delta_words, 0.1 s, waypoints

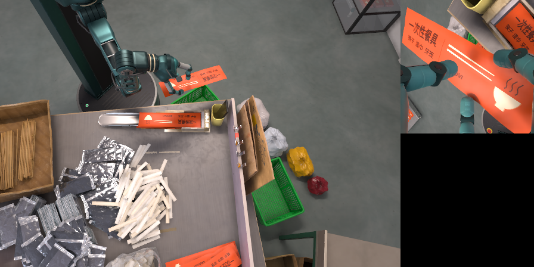R -21 891 589, 54 84 11, -81 55 -21, 56, tips 0 -21 148, 36 21 153, -40 23 152. Camera 1862, 5 92 38, 100 -5 0

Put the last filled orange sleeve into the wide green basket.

R right 23 down 34 away 39 tipnear 1 ccw 3 tipleft 2 close 15t500501499i478487492m523487493
